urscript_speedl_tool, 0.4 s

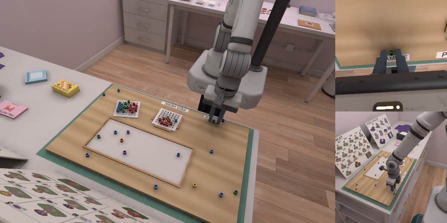R 208 495 495, 0 100 1, -93 0 37, 18. Camera 528, 6 69 72, 100 -8 0

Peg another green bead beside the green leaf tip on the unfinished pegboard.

speedl(in_tool([0.000, 0.000, 0.000, 0.00, 0.00, 0.00]), a=5)
rq_move(237)
